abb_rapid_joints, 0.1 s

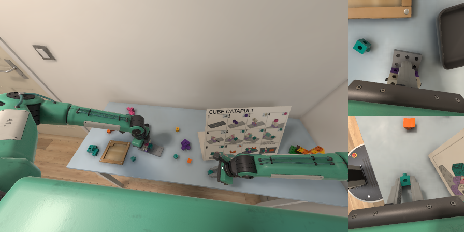R joints 69 57 -121 129 41 -39 10, 342 -167 796, 8 41 -91, 98 -19 0, 19. L joints 77 47 -115 114 65 -64 -27, 454 221 802, 0 1 -100, 98 -21 0, 0. Torso joints 699. Base. Head 6 50. Camera 131 8 1486, 64 7 -77, 11 -99 0
T_ROB_R: MoveAbsJ [68.9,56.6,-120.6,128.6,41.5,-38.8,10.5], vmax, fine, tool0;
T_ROB_R: g_MoveTo 19.1;
T_ROB_L: MoveAbsJ [76.9,46.8,-115.1,113.9,65.0,-63.7,-26.9], vmax, fine, tool0;
T_ROB_L: g_MoveTo 0.0;
Set_torso [699.2];
Set_base [0.0,0.0,0.0];
Set_head [6.3,50.0];

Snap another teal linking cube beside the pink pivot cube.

T_ROB_R: MoveAbsJ [70.7,57.5,-120.3,130.7,43.3,-40.3,10.0], vmax, fine, tool0;
T_ROB_R: g_MoveTo 0.1;
T_ROB_L: MoveAbsJ [76.9,46.8,-115.1,113.8,64.8,-63.6,-26.9], vmax, fine, tool0;
T_ROB_L: g_MoveTo 0.5;
